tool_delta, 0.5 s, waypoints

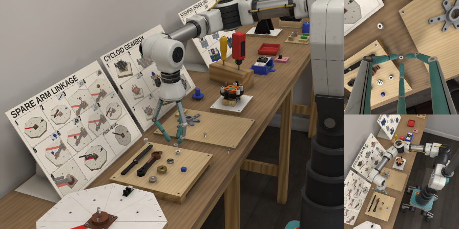R -37 737 1314, 1 100 0, 100 -1 5, 28, tips 0 -20 199, 18 10 200, -18 10 200. Camera 770, -3 44 90, 100 6 0

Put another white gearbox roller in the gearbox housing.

R498500522500500500500i500500500m499500500
